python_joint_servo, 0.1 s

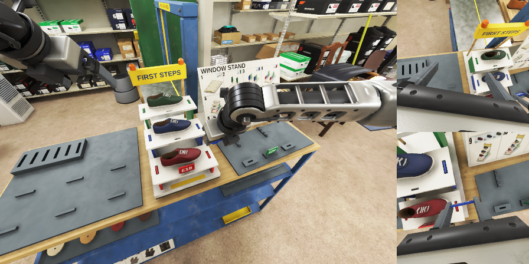R joints 90 34 -95 118 -115 76 68, 437 -55 1001, 40 15 -91, 36 -93 1, 49. L joints 101 69 -74 122 -103 87 52, 466 280 1180, 62 0 -79, 0 -100 0, 110. Torso joints 459. Base. Camera 122 1 1336, 72 0 -69, 1 -100 0
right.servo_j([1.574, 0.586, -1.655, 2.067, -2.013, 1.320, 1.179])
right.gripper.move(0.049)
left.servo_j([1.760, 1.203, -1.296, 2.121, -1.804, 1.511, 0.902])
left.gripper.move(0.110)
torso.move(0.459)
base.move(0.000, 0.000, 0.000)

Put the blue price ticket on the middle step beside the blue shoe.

right.servo_j([1.600, 0.380, -1.625, 1.931, -1.976, 1.364, 1.245])
right.gripper.move(0.039)
left.servo_j([1.760, 1.204, -1.296, 2.121, -1.803, 1.510, 0.901])
